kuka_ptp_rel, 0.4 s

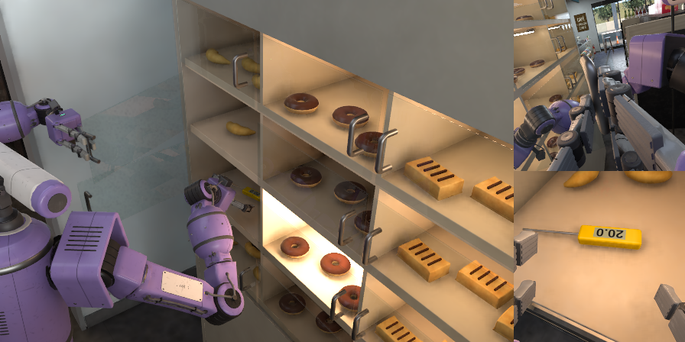R joints 22 49 2 119 19 -83 57, 585 -414 50, 77 -30 -56, -49 -85 -21, 128. L joints 95 66 -72 100 7 73 -86, 369 -25 339, -60 -80 -8, -80 60 0, 11. Torso joints 552. Camera -841 -734 1102, 83 15 -54, 17 -99 -1

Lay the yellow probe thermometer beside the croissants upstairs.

R: PTP_REL {A1 4.14, A2 0.00, A3 -0.70, A4 -11.29, A5 1.21, A6 6.88, A7 -4.00}
L: PTP_REL {A1 -0.01, A2 0.07, A3 0.02, A4 0.11, A5 0.01, A6 -0.04, A7 -0.01}
L: GRIP(0.0)
